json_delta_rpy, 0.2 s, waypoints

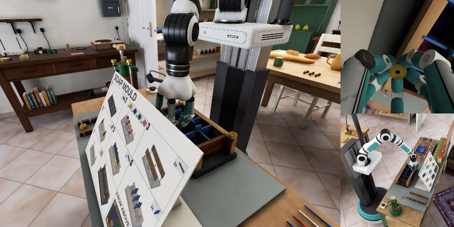R 550 303 145, 6 2 -100, -87 49 -4, 20, tips 0 -17 146, 18 -6 146, 11 15 147, -10 14 146, -17 -6 147. Base. Camera 782 674 441, -43 -74 -52, -86 50 0

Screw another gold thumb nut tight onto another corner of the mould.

{"arm": {"position": {"x": -10.8, "y": 41.0, "z": 0.0}, "rotation": {"roll": -1.2, "pitch": 1.2, "yaw": 18.5}, "grip": 0.04, "thumb": {"thumb_x": 0.0, "thumb_y": 12.7, "thumb_z": -6.9}, "index": {"index_x": -16.9, "index_y": 3.2, "index_z": -9.0}, "middle": {"middle_x": -13.7, "middle_y": -14.2, "middle_z": -11.0}, "ring": {"ring_x": 11.1, "ring_y": -15.4, "ring_z": -11.1}, "little": {"little_x": 19.6, "little_y": 6.8, "little_z": -12.0}}, "base": {"forward": 0.2, "left": -0.1, "turn_left": 0.0}}
